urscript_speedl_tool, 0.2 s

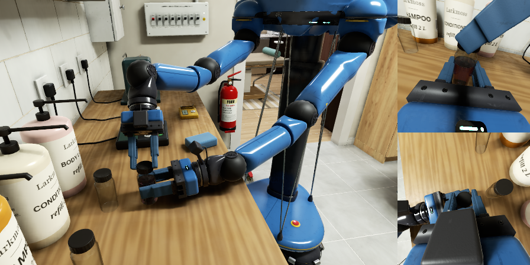R -130 314 481, 7 77 -64, -99 0 -11, 37. L -136 377 481, -97 7 -24, -24 0 97, 42. Camera 423, -1 44 90, 100 1 0

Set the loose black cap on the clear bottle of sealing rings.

speedl(in_tool([-0.009, 0.001, 0.010, 0.00, 0.00, 0.00]), a=5) # right
rq_move(255) # right
speedl(in_tool([0.000, 0.000, 0.000, 0.00, 0.00, 0.00]), a=5) # left
rq_move(166) # left
